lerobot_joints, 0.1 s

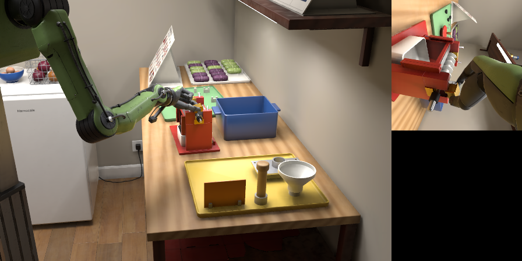R joints -7 27 102 -24 -38, 544 -357 187, 63 -62 -47, 74 66 12, 11, tips 15 30 124, 15 66 125, 6 45 63, -10 43 55. Torso joints 907. Base. Camera -755 -1142 763, 78 47 -40, 52 -86 -1
{"j1.pos": -6.9, "j2.pos": 27.4, "j3.pos": 102.1, "j4.pos": -24.3, "j5.pos": -38.1, "grip.pos": 11, "thumb_x.pos": 14.7, "thumb_y.pos": 29.6, "thumb_z.pos": 124.0, "index_x.pos": 15.4, "index_y.pos": 66.1, "index_z.pos": 124.9, "middle_x.pos": 6.4, "middle_y.pos": 44.8, "middle_z.pos": 62.5, "ring_x.pos": -9.9, "ring_y.pos": 43.0, "ring_z.pos": 55.3, "t1.pos": 907.1, "forward.pos": 0.0, "left.pos": 0.0, "turn_left.pos": 0.0}

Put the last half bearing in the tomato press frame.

{"j1.pos": -6.8, "j2.pos": 27.2, "j3.pos": 101.4, "j4.pos": -23.6, "j5.pos": -38.2, "grip.pos": 0, "thumb_x.pos": 17.1, "thumb_y.pos": 47.2, "thumb_z.pos": 118.2, "index_x.pos": 18.4, "index_y.pos": 48.5, "index_z.pos": 119.1, "middle_x.pos": 6.4, "middle_y.pos": 44.8, "middle_z.pos": 62.4, "ring_x.pos": -9.9, "ring_y.pos": 43.0, "ring_z.pos": 55.2, "t1.pos": 907.0, "forward.pos": -0.1, "left.pos": 0.0, "turn_left.pos": 0.0}
